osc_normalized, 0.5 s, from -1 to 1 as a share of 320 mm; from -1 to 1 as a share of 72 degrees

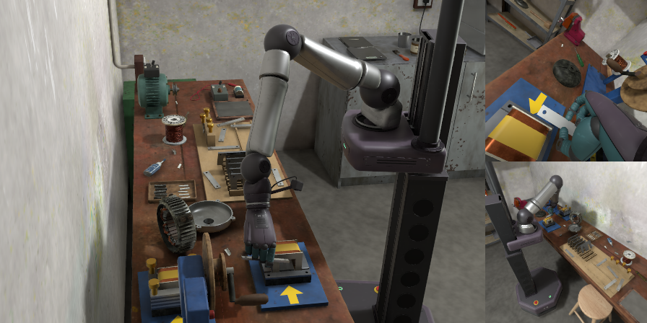R 377 452 89, 1 -6 -100, -17 98 -6, 6, tips 18 31 108, 19 58 106, 6 45 63, -10 43 56, -22 42 51. Base. Camera 387 1650 994, 4 -89 -46, -100 -5 2

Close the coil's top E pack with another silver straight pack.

[-0.003, 0.000, -0.015, -0.002, 0.001, 0.002, 1.00, 0.000, 0.000, 0.000, 0.000, 0.000, 0.000, 0.000, 0.000, 0.000, 0.000, 0.000, 0.000, 0.000, 0.000, 0.000, 0.000, 0.000, 0.000]
